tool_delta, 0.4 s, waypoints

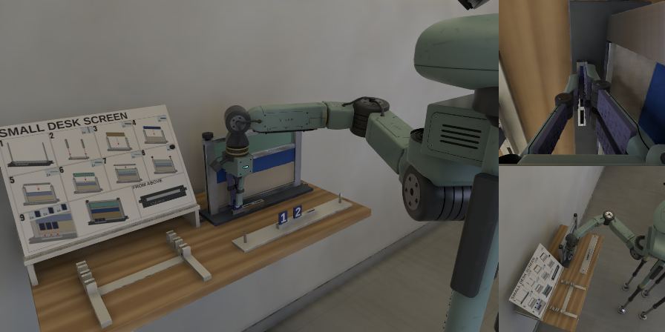R -48 453 954, -4 100 5, -58 -6 81, 4. Base. Camera 1310, -1 34 94, 100 3 0

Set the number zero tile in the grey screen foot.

R500500502501501500515 B500500500
